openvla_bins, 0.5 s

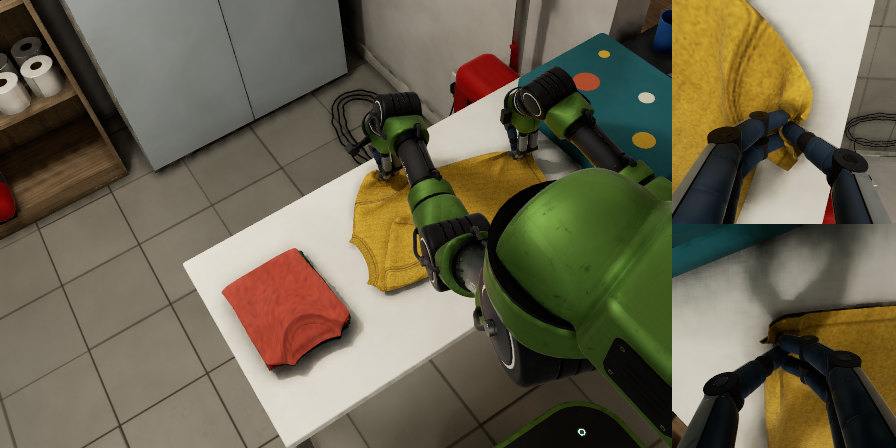R 387 -160 1420, 12 58 81, 32 75 -58, 0, tips 0 -5 145, 12 4 146, -12 4 146. L 106 -116 1431, 12 60 79, -47 -67 58, 0, tips 0 7 145, 12 -5 147, -12 -4 146. Base. Camera 1136, -12 -58 -81

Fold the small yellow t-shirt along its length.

130 132 115 130 128 130 0 128 128 128 128 128 128 128 128 128 131 133 87 129 127 126 0 128 128 128 128 128 128 128 128 128 128 128 128
